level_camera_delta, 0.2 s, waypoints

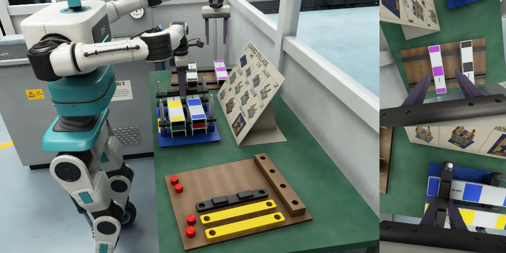R -54 599 1194, 0 100 0, 14 0 -99, 29. L 111 502 1539, 0 100 0, -100 0 -2, 72. Base. Camera 1539, -2 55 84, 100 4 0

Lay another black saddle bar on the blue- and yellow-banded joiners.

R500500500500500500512 L500500500 B500500500
